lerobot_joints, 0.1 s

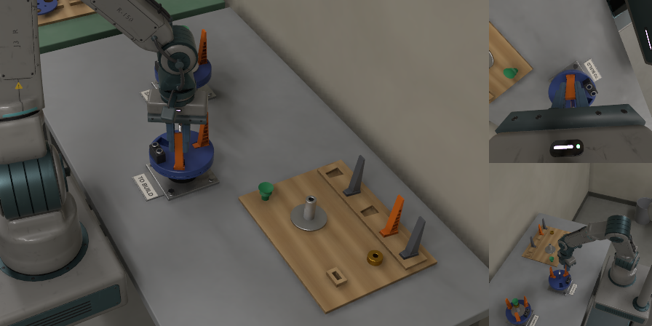R joints -80 24 -73 136 35 42 102, 375 94 133, 0 0 -100, -86 50 0, 16. Torso joints 552. Base. Camera -85 -939 1113, 38 64 -67, 88 -48 4
{"j1.pos": -80.1, "j2.pos": 23.9, "j3.pos": -72.7, "j4.pos": 136.0, "j5.pos": 35.0, "j6.pos": 42.3, "j7.pos": 101.7, "grip.pos": 14, "t1.pos": 551.6, "forward.pos": 0.0, "left.pos": 0.0, "turn_left.pos": 0.0}

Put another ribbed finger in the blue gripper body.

{"j1.pos": -78.9, "j2.pos": 24.3, "j3.pos": -71.3, "j4.pos": 136.3, "j5.pos": 36.0, "j6.pos": 41.5, "j7.pos": 100.8, "grip.pos": 0, "t1.pos": 551.6, "forward.pos": 0.2, "left.pos": 0.0, "turn_left.pos": 0.0}
